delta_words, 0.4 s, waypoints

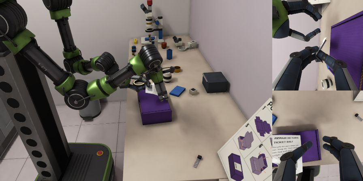R 80 566 837, 24 97 -7, 7 -9 -99, 27, tips 0 -23 145, 12 22 147, -12 21 146. L 11 556 925, 95 26 -15, -26 97 4, 0, tips 0 6 145, 12 -5 146, -12 -6 146. Base. Camera 1482, -4 53 84, 100 8 0

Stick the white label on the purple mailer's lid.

R right 5 down 9 away 40 tipaway 0 open 1t500500500i500500500m500500500 L right 4 down 22 near 3 tipnear 8 tipleft 1t500498499i500503499m500502499 B500500500
